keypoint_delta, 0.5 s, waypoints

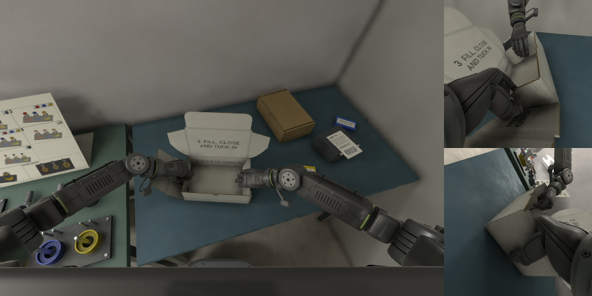R 91 680 297, -12 94 33, -99 -12 -2, 20, tips 11 24 103, 17 55 104, 3 58 104, -11 55 102, -23 57 92. L -131 665 306, 23 97 -1, -92 22 -34, 0, tips 10 -33 88, 16 -45 91, 5 -37 53, -9 -36 46, -18 -35 43. Base. Head 0 56. Camera 704, 0 83 56, 100 0 0

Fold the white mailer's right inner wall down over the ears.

R511506502461496498501498497t504519494i499487497m500494499r500495500l500495500 L500511501498501496498501496t507484491i504516488m500500500r500500500l500500500 B500500500
